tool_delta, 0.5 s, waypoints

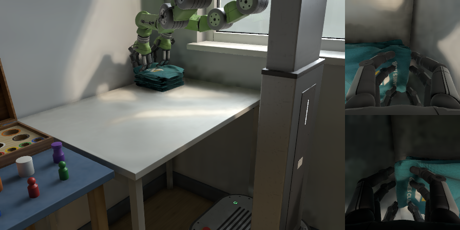R -96 350 1730, -35 93 13, 72 35 -59, 33, tips 18 -25 146, 18 24 146, -18 24 146, -18 -24 146. L -179 349 1630, -19 93 32, -72 -35 59, 33, tips 18 25 146, 18 -24 147, -18 -24 146, -18 24 147. Base. Camera 455, -1 36 93, 100 3 0

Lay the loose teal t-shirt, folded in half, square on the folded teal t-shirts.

R500496499497500500499t500500501i500500500m500500500r500499501 L499505499503500500499t500499500i500500500m500500500r500499500 B500500500
